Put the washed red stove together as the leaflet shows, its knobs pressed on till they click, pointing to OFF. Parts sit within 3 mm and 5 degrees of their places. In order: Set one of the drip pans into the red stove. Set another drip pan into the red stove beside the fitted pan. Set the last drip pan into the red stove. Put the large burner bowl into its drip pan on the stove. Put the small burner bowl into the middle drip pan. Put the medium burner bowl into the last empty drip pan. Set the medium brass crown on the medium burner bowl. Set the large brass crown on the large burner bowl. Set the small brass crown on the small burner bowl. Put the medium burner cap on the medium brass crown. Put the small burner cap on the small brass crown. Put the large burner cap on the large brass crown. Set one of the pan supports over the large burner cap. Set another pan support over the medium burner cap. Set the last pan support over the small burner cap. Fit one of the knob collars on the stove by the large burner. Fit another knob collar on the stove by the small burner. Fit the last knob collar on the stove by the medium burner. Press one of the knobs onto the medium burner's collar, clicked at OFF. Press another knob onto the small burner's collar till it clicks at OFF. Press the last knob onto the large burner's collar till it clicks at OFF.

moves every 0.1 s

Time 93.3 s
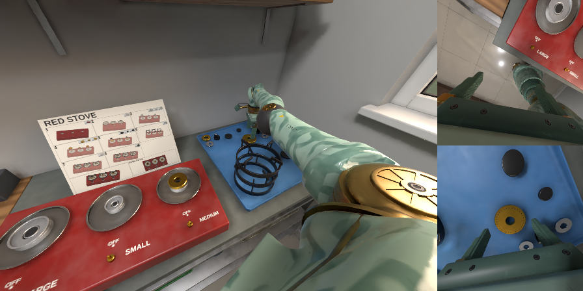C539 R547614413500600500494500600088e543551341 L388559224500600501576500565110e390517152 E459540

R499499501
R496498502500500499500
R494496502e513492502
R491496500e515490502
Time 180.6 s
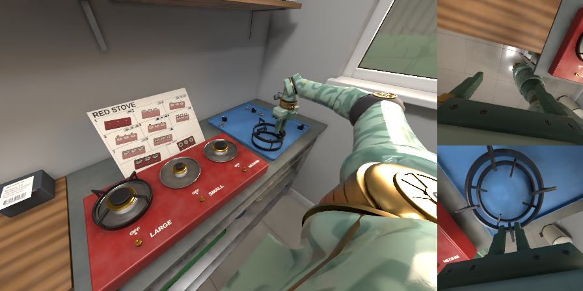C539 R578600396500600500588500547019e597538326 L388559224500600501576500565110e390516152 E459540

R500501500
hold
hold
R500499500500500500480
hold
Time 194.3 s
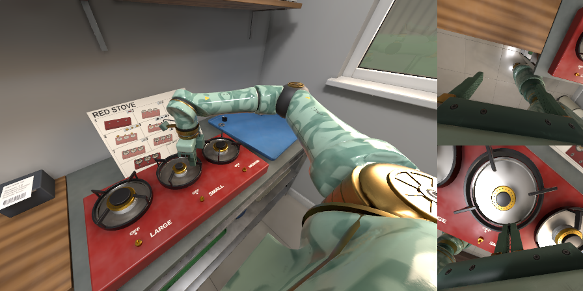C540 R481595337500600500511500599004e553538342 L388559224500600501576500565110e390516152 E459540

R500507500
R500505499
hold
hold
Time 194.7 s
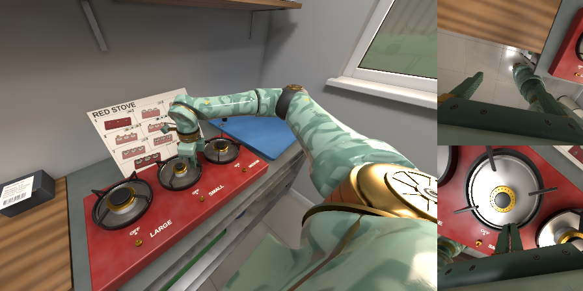C539 R481598337500600500511500599004e553539342 L388559224500600501576500565110e390516152 E459540

hold
R500501499500500500540
R500501499500500500540
R500500500500500500533
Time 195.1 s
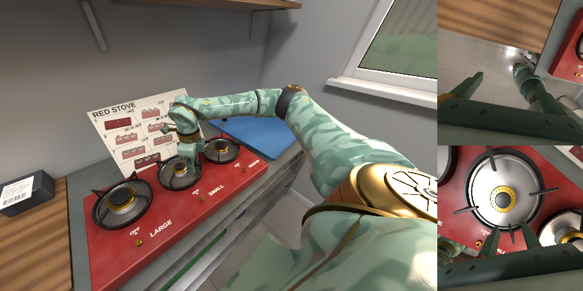C539 R481598337500600500511500599045e553539342 L388559224500600501576500565110e390516152 E459540

hold
hold
hold
R501496500
R501489500
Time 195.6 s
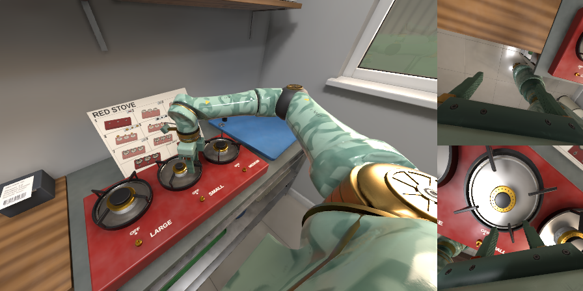C539 R481597337500600500511500599052e553539342 L388559224500600501576500565110e390516152 E459540

R500483504
R499481511
R499485524500499500500
R498492537
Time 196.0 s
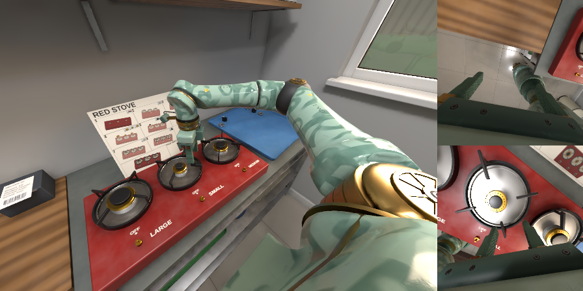C539 R480591345500600500511500599052e553535342 L388559224500600501576500565110e390516152 E459540

R498498546500499500500
R497500550500498500500
R497500551
R497499551501499500500
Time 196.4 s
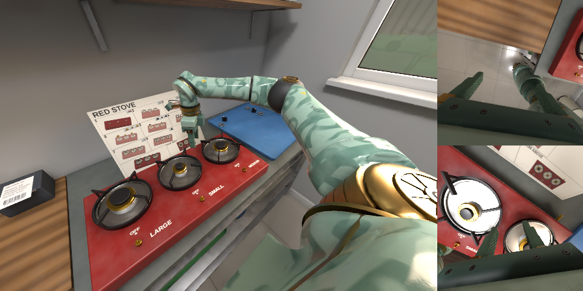C539 R479590363500600499509501600052e548534342 L388559224500600501576500565110e390516152 E459540

R498500549501499500500
R498500546501498500500
R498500538
R498500528
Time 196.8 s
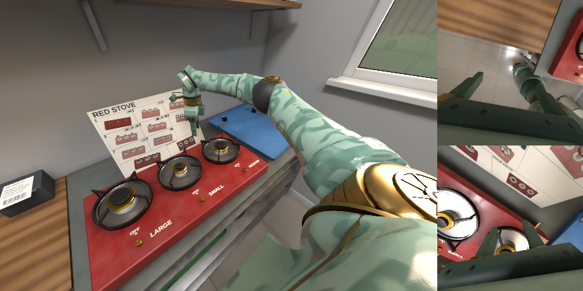C540 R478590383500600499507501600052e538534341 L388559224500600501576500565110e390516152 E459540

R499500516
hold
hold
hold
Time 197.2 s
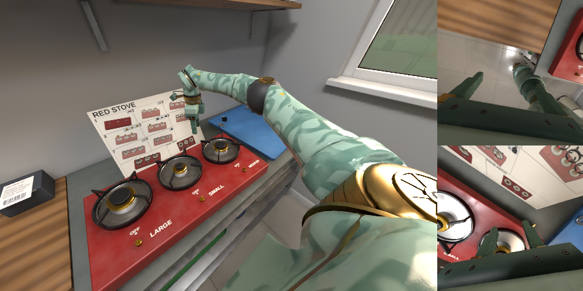C539 R478591386500600499507501600052e534534340 L388559224500600501576500565110e390516152 E459540

B500499500
B501494500
B501488500
R502500502500500501500 B502481500
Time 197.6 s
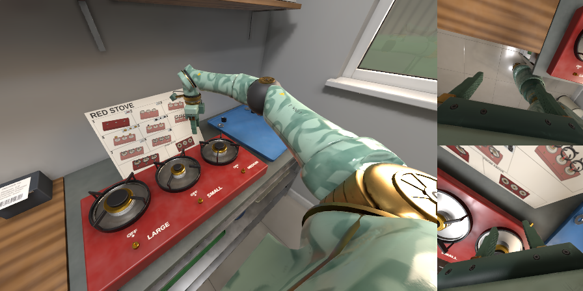C539 R478590386500600500507500600052e534534340 L388559224500600501576499565110e390516152 E459540

R502500501 B502475500
B503468500
B503463500
B504458500
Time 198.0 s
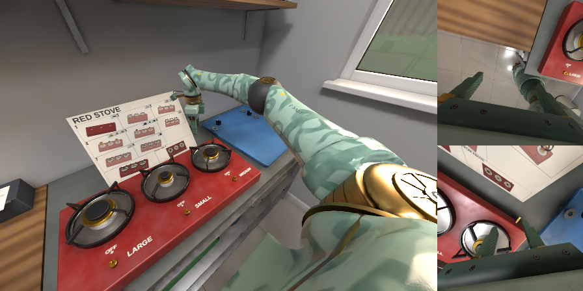C539 R478590386500600500507500600052e533534339 L388559224500600501576500565110e389516151 E459540

B504453500
B505448499
B505444499
B506440500
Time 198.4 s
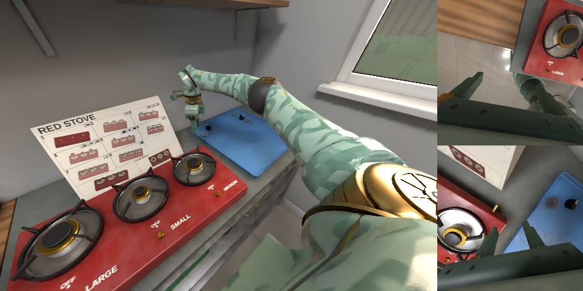C539 R478590386500600500507500600052e532534338 L388559224500600501576500565110e388516150 E459540

B506437500
B506434500
B506433500
B506433500
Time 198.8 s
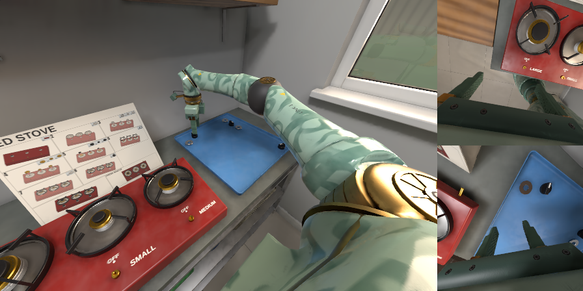C539 R478591386500600500507500600052e534534340 L388559224500600501576500565110e390516152 E459540

B506433499
B507431499
B507431500
B506433500
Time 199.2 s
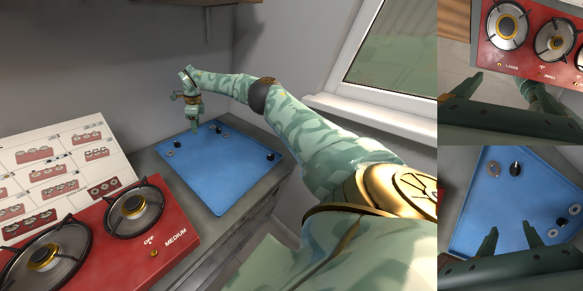C540 R478591386500600500507500600052e532534337 L388559224500600501576500565110e387516149 E459540

B506436500
B506439500
B505441500
B505444499
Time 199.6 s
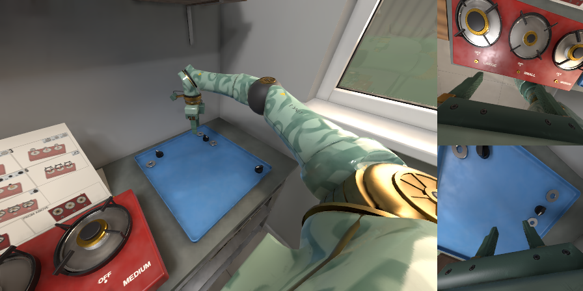C540 R478591386500600500507500600052e532534338 L388559224500600501576500565110e388516150 E459540

B505449499
B505453500
B504459500
B503464500
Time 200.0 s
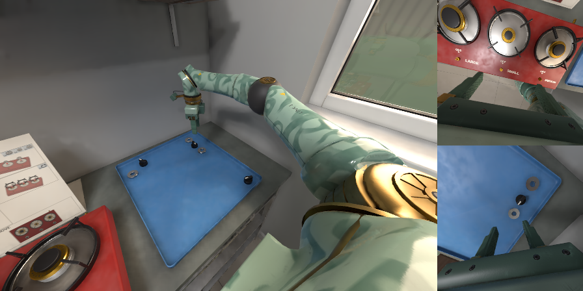C540 R478591386499600500507500600052e533534339 L388559224500600501576500565110e389516151 E459540

B502471500
B502476500
B502483500
B501489500
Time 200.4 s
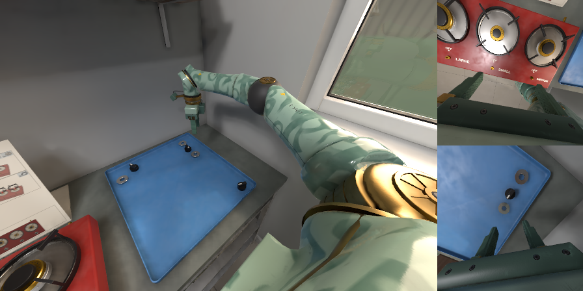C540 R478591386499600500507500600052e534534340 L388559224500600501576500565110e389516152 E459540

hold
hold
hold
hold
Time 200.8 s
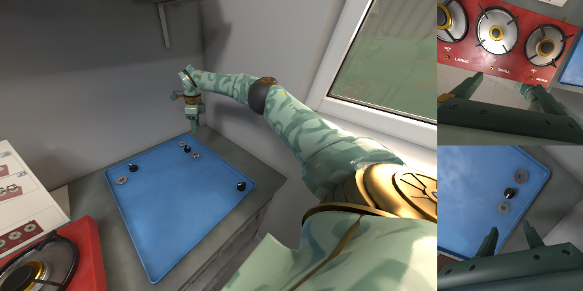C539 R478590386500600500507500600052e535534341 L388559224500600501576500565110e390516152 E459540

hold
hold
hold
hold
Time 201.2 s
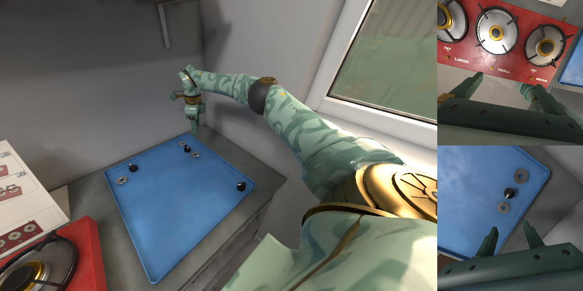C539 R478590386500600500507500600052e534534340 L388559224500600501576500565110e390516152 E459540

R500507499
R500516499
R499526498
R498532498
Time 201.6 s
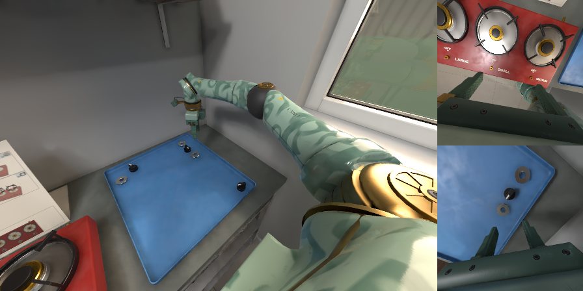C539 R477597386500600500507500600052e534537340 L388559224500600501576500565110e390516152 E459540

R498535498
R498534498
R499526498
R499517498501500500500
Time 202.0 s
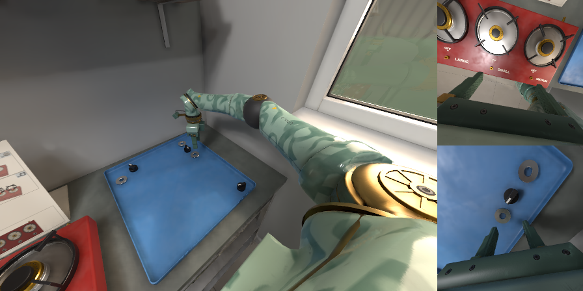C540 R477612385500600500507500600052e532545340 L388559224500600501576500565110e390516152 E459540

R499507499
hold
R500500500
hold
R500500499
R497500494
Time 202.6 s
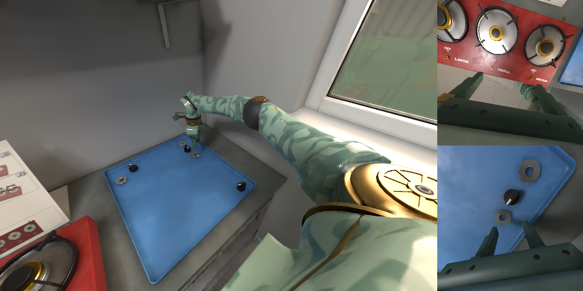C539 R476613385500600500507500600052e532546340 L388559224500600501576500565110e390516152 E459540

R494502489
R494510489
R496519492
R498523496
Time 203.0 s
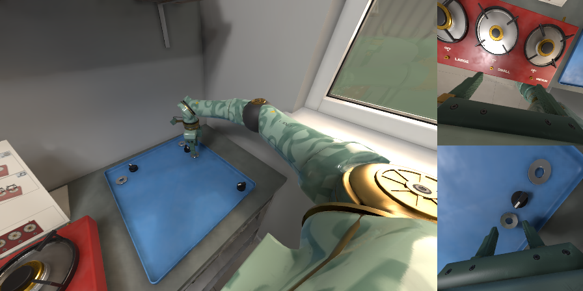C539 R474616381500600500507500600052e532548340 L388559224500600501576500565110e390516152 E459540

R499521498
R500516499500500500500
R501511499
R501505500
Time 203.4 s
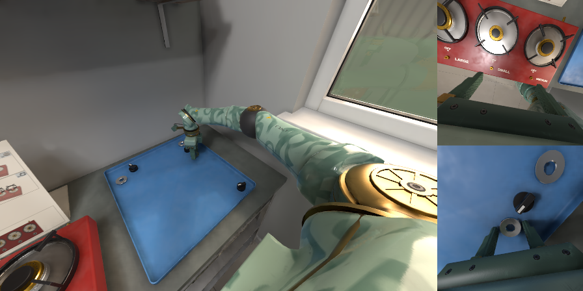C539 R474625380500600500507500600052e530552338 L388559224500600501576500565110e390516152 E459540

R500502500
hold
hold
R501499500500500500460
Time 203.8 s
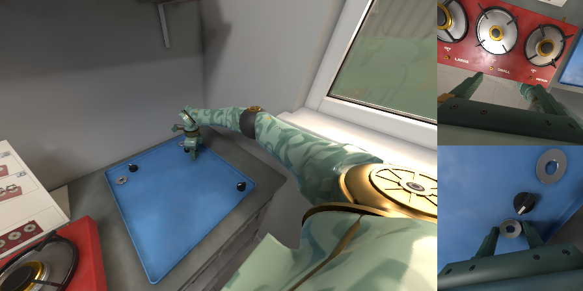C539 R473625380500600500507500600052e530553338 L388559224500600501576500565110e390516152 E459540

R501499500500500500460
R500499500500500500460
R500499500500500500490
R500498499500500500490
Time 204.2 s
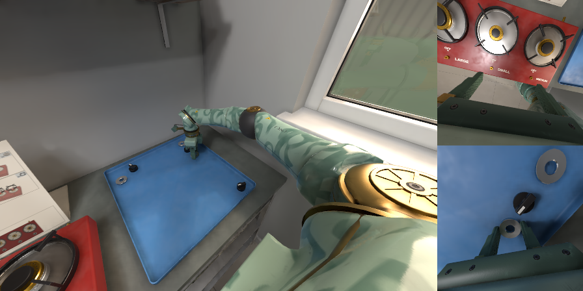C539 R473625380500600500507500600043e530552338 L388559224500600501576500565110e390516152 E459540

R501491499500500500490
R500482499
R495472495
R490464489
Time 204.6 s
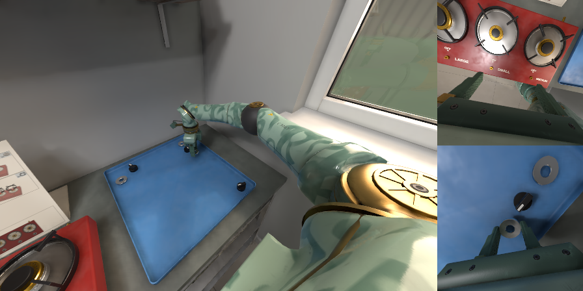C540 R473618380500600500507500600043e531549339 L388559224500600501576500565110e390516152 E459540

R480466479
R471471469499501500500
R467474465
R466475464500501500500
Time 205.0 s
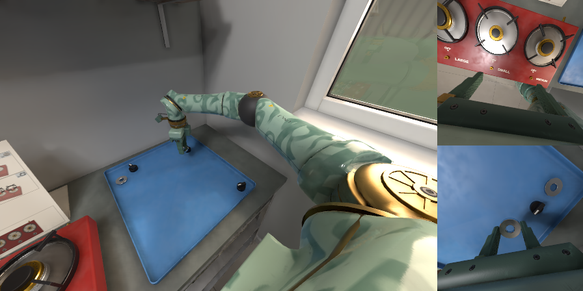C539 R462605368500600500508500600043e528541339 L388559224500600501576500565110e390516152 E459540

R467475465500501500500
R467475464500501500500
R468477466
R471479469499501500500
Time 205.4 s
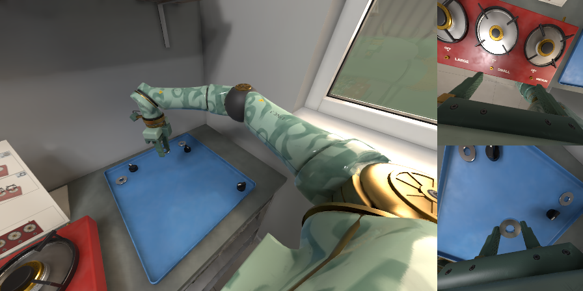C539 R448595353500600501509499600043e518536335 L388559224500600501576500565110e390516152 E459540

R478484477
R486488485
R493494492
hold
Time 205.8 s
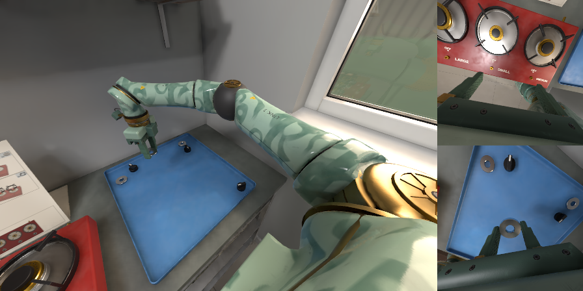C539 R441590346500600500510500600043e512533332 L388559224500600501576500565110e390516152 E459540

hold
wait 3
R501500499
hold
R501499500
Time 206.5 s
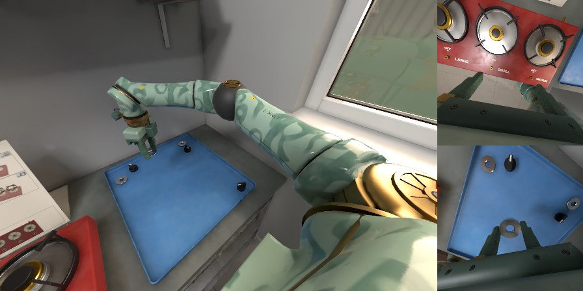C539 R441590346500600499510501600043e512533332 L388559224500600501576500565110e390516152 E459540

hold
hold
B500500501
B499503508
B498508521
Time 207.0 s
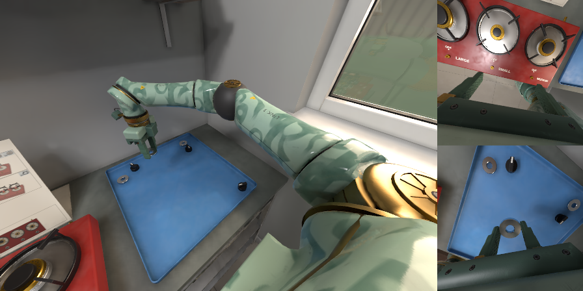C540 R441590346500600499510501600043e513533332 L388559224500600500576500565110e389516153 E459540

B497513537
R499499497501500500500 B496517551
B494521561
B493523568
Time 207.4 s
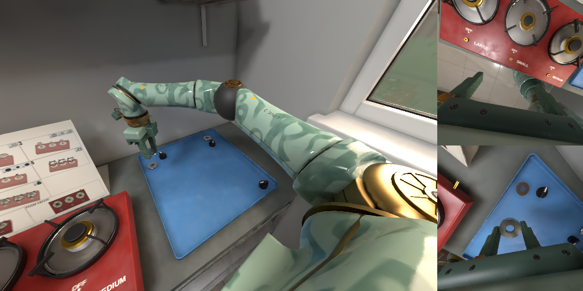C540 R441590346500600500510500600043e516533333 L388559224500600501576500565110e389516156 E459540

B493524571
B493524572
B493524568
B494521561
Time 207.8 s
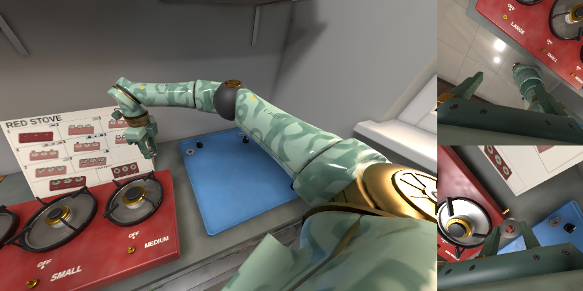C539 R441590346500600500510500600043e516533333 L388559224500600501576499565110e390516156 E459540

B496517550
B497513538
R501500501 B498508521
B499503510
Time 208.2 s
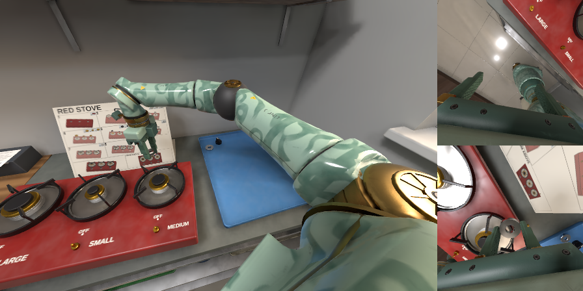C539 R441590346500600500510500600043e513533333 L388559224500600501576499565110e390516153 E459540

B501504512
B503509525
B504514541
B504518555
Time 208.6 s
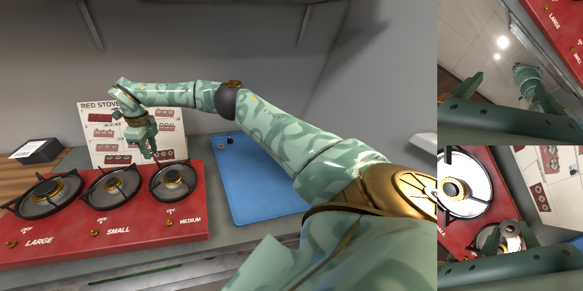C540 R441590346500600500510500600043e516533332 L388559224500600500576500565110e390516155 E459540

B504522565
B505524569
B505525572
B505525572
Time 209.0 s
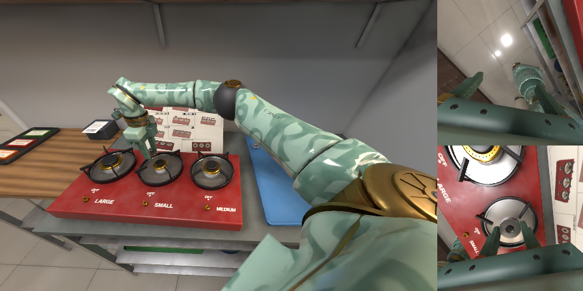C540 R441590346500600500510500600043e517533333 L388559224500600501576500565110e390516156 E459540

B505523567
B504520558
B503516546
B503512533
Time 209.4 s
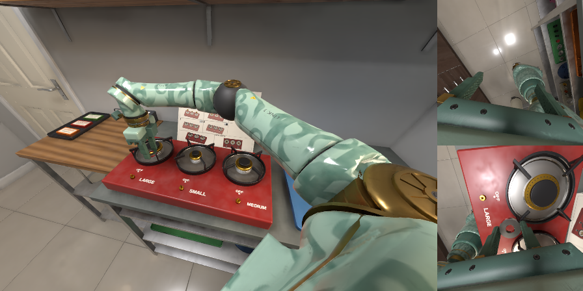C539 R441590346500600500510500600043e514533333 L388559224500600501576499565110e390516154 E459540

B502506517
hold
hold
hold
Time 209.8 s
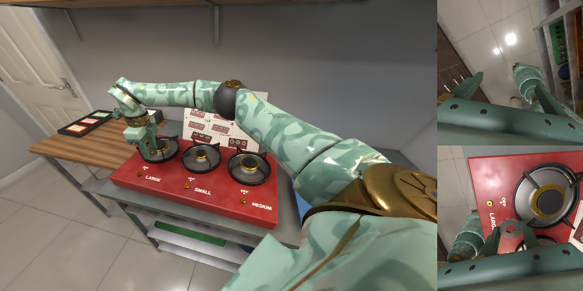C540 R441590346500600500510500600043e512533332 L388559224500600501576500565110e390516152 E459540

hold
hold
hold
hold
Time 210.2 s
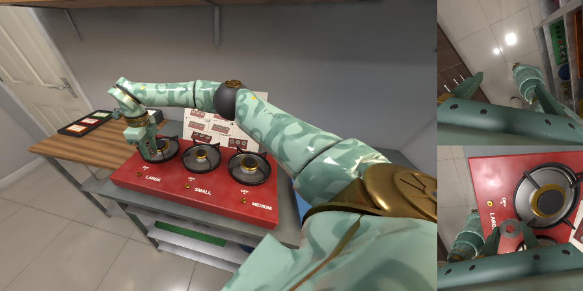C539 R441590346500600500510500600043e512533332 L388559224500600501576500565110e390516152 E459540

R497502493
R492506485
R489513478
R488518477
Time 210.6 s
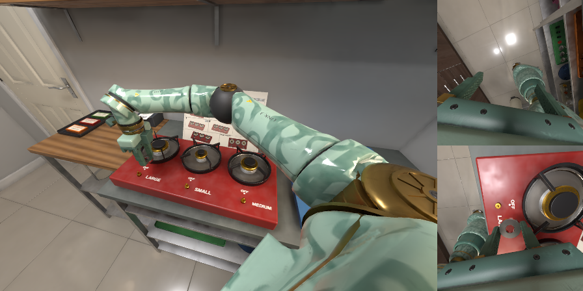C539 R437594340500600500510500600043e510535331 L388559224500600501576500565110e390516152 E459540

R491517482
R494514488
R498507494
hold
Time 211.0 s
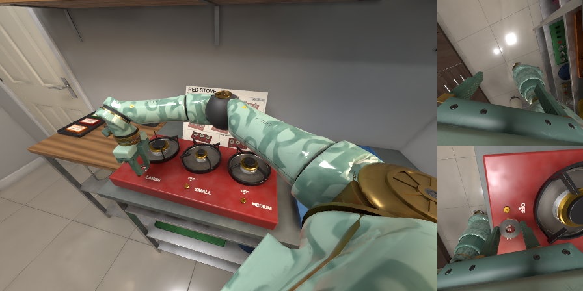C539 R435599335500600500510500600043e507539330 L388559224500600501576500565110e390516152 E459540

hold
hold
R491500500
R483502501
R482511501
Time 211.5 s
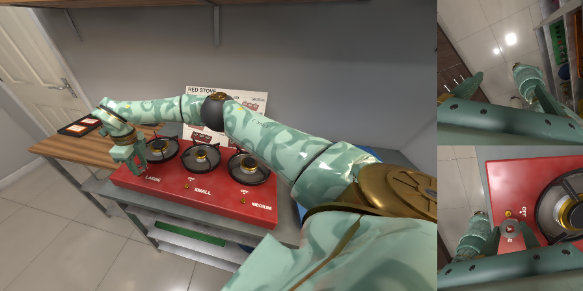C539 R431599335500600499510501600043e503539327 L388559224500600501576500565110e390516152 E459540

R487518501
R493518501501501500500
R498515501
R500511500
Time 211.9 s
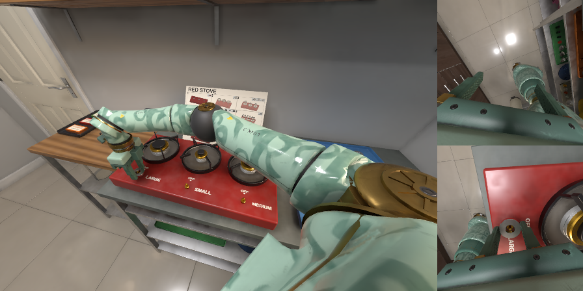C539 R428607336500600500510500599043e498543323 L388559224500600501576500565110e390516152 E459540

R501510500
R501506500
hold
hold
R500500500
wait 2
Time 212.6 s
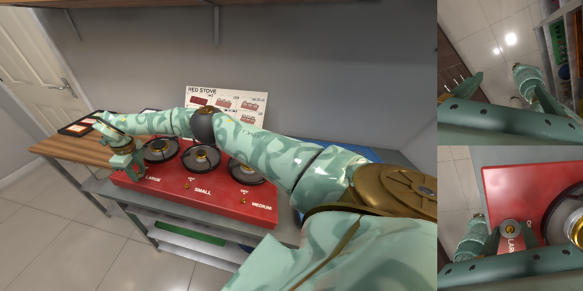C539 R427609336500600500510500599043e498545322 L388559224500600501576500565110e390516152 E459540

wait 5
R500500500500500500510
hold
hold
hold
